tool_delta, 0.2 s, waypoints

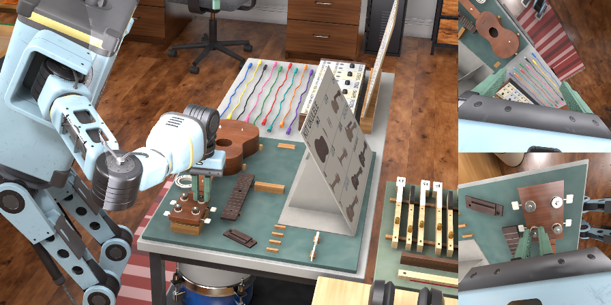R -58 994 1532, 0 100 1, -98 0 18, 16. L -52 668 2068, 0 100 0, -39 0 92, 110. Base. Camera 1878, 1 49 87, 100 -1 0

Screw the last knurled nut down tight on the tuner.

R500500500500500495515 L500500500 B500500500
